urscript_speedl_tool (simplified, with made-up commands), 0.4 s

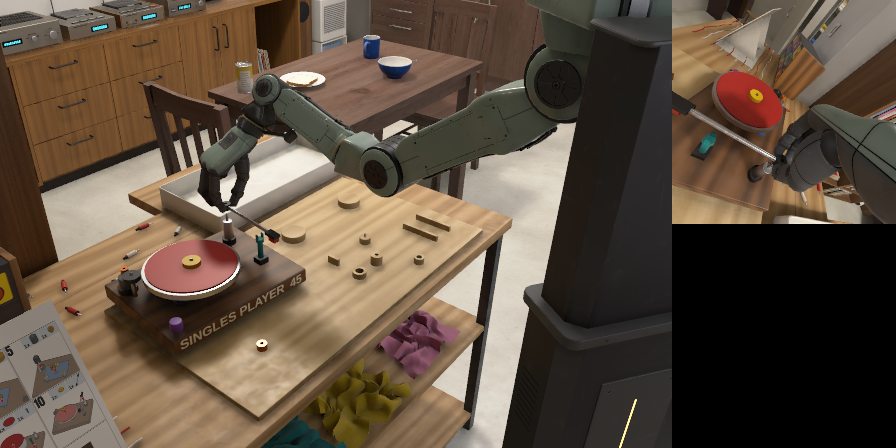R -245 705 1268, -8 100 4, -82 -4 -58, 11, tips 20 40 148, 30 71 150, 7 70 149, -14 52 67. Base. Camera 869, 0 52 86, 100 0 0

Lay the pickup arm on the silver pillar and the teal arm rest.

speedl(in_tool([0.000, -0.001, 0.012, -0.01, 0.00, -0.06]), a=5)
rq_move(255)
set_thumb([-0.004, 0.001, 0.000])
set_index([0.000, 0.000, 0.000])
set_middle([0.001, 0.001, 0.004])
set_ring([0.000, 0.000, 0.000])
set_base([0.000, 0.000, 0.000])
